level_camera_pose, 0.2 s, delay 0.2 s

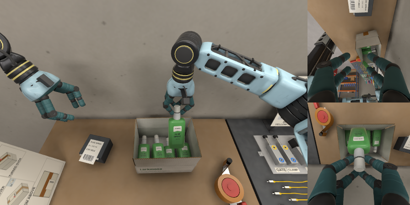R 84 393 317, 0 100 -5, -100 0 -3, 18, tips 19 -16 130, 19 18 130, -19 4 130, -19 -5 130. L -251 339 263, 48 87 -13, 26 0 97, 38, tips 19 27 131, 19 -27 132, -19 -27 131, -19 27 131. Base. Head 0 49. Camera 756, 0 75 66, 100 0 0
R521598329500600495400500497018t500500500i500500500m500500500r500500500 L437585316548587487526500597038t500500500i500500500m500500500r500500500 B500500500 E500500

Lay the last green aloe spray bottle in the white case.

R521602330500600495400500497003t500519492i499467482m500472480r500529480 L437585316548587487526501597038
